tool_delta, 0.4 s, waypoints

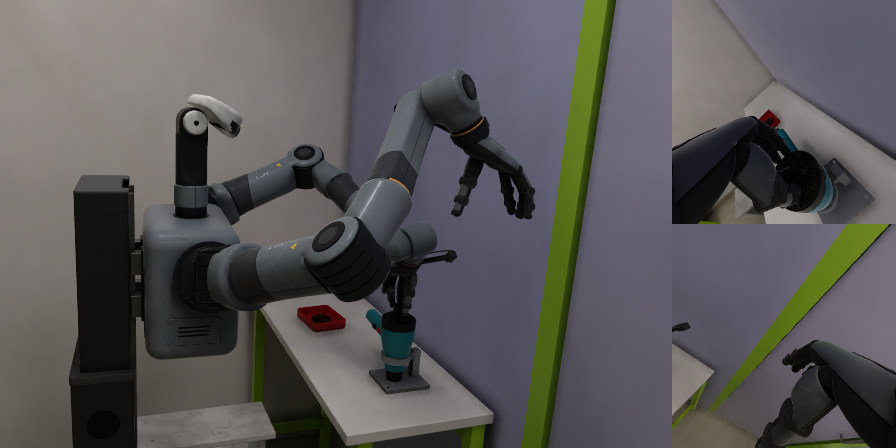R 281 193 1052, 0 100 0, 95 0 31, 96, tips 17 -13 122, 29 106 123, 6 107 125, -18 107 121. L 190 510 1405, 0 100 0, 25 0 -97, 40, tips 17 -18 123, 26 -75 125, 6 -75 124, -13 -40 67. Base. Camera 717, 1 22 98, 100 -6 0

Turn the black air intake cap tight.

R501500500t500500500 L499501499500500479476t499486501i499513501m500514501r500500501 B500500500
